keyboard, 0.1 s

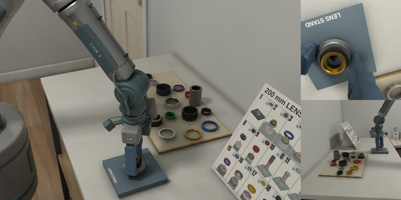R -46 709 821, 1 99 10, 17 -10 98, 63. Base. Camera 757, 0 53 85, 100 0 0

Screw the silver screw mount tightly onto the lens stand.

> a6 s1 q12
